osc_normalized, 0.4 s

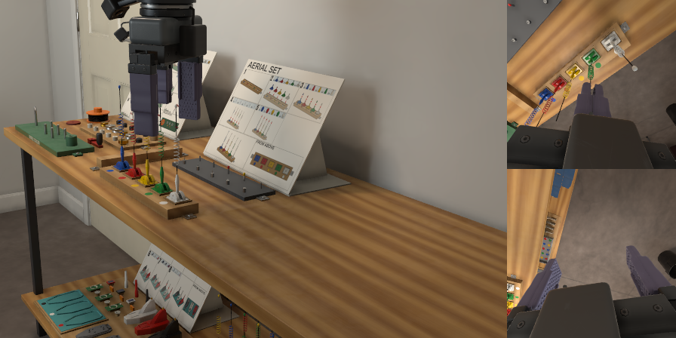R 523 -226 1100, 0 0 -100, 0 -100 0, 94. L 213 271 1018, 0 0 -100, 15 -99 0, 4. Base. Camera 928 -904 1268, -38 88 -29, 92 40 2

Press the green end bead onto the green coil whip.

[0.000, 0.000, 0.000, 0.000, 0.000, 0.000, -1.00, 0.000, 0.000, 0.000, 0.000, 0.000, 0.000, 0.64, 0.000, 0.000, 0.000]
